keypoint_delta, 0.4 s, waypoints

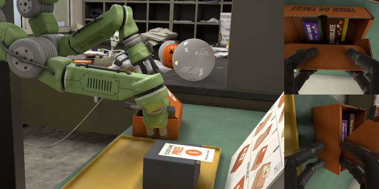R 63 313 1025, 17 57 81, 11 -82 56, 29, tips 18 -22 147, 18 23 147, -18 23 147, -18 -22 147. L 50 225 1174, 48 87 -8, 17 0 99, 53, tips 18 35 147, 18 -34 146, -18 -34 147, -18 34 146. Base. Camera 369, 1 22 98, 100 -3 0

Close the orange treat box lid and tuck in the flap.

R499482483495496504492510496t500500500i500492498m500495499r500500501 L479522504523485491525485500t500499499i500500500m500500500r500501500 B500500500
